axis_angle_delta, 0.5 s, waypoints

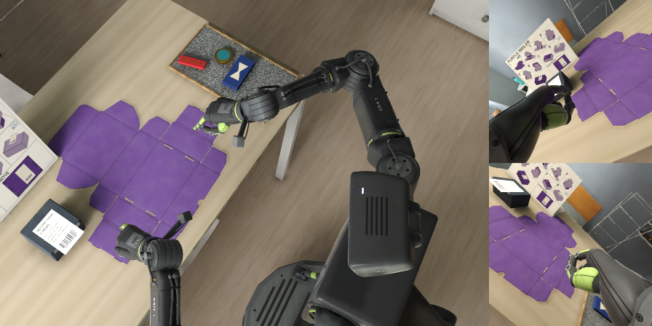R 505 -205 965, 4 1 -100, 100 7 4, 0, tips 33 78 94, 28 106 124, 5 40 64, -10 37 59, -22 38 55. L 532 159 927, 3 -1 -100, -99 10 -3, 0, tips 32 -78 94, 29 -110 121, 5 -40 64, -10 -37 59, -22 -37 55. Base. Camera 159 422 2306, 16 -39 -91, -89 -46 4

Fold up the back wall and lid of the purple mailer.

right position: 7.6 -4.8 -6.8; rotation: 0.08 -0.56 0.82 7.8; thumb: 0.0 0.0 0.1; index: 0.0 0.5 -0.2; middle: 0.0 0.0 0.0; ring: 0.0 0.0 0.0; little: 0.0 0.0 0.0
left position: 7.4 0.0 -5.5; rotation: -0.05 -0.39 -0.92 9.7; thumb: 0.1 0.0 0.0; index: 0.0 0.0 0.0; middle: 0.0 0.0 0.1; ring: 0.0 0.0 0.0; little: 0.0 0.0 0.1
base: 0.0 0.0 0.0
